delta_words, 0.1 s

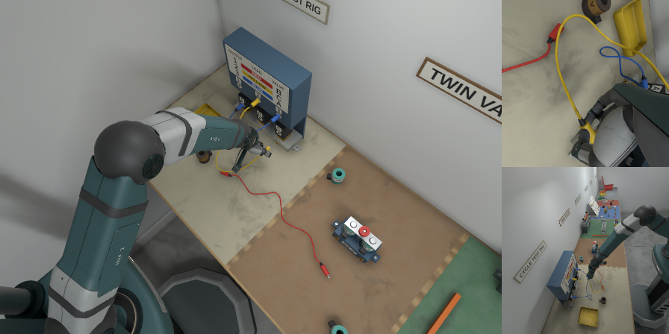R -19 871 484, 67 74 -5, -50 50 71, 2, tips 17 35 105, 18 58 106, 7 45 61. Camera 1803, -7 89 45, 100 8 0

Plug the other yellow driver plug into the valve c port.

R left 4 down 12 away 20 tipnear 3 ccw 6 close 2t501508496i502491495m500500500
